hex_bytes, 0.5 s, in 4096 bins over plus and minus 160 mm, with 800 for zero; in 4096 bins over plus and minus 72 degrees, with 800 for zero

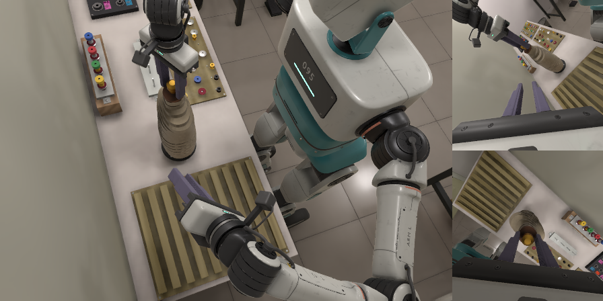R -72 722 480, 0 100 0, -76 0 64, 42. L -34 652 217, -46 55 70, 71 70 -8, 25. Base. Camera 1057, 8 92 40, 100 -8 0

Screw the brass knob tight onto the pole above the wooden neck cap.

7FD7FB7FF801802105AC3800800800800800800CD8800800800
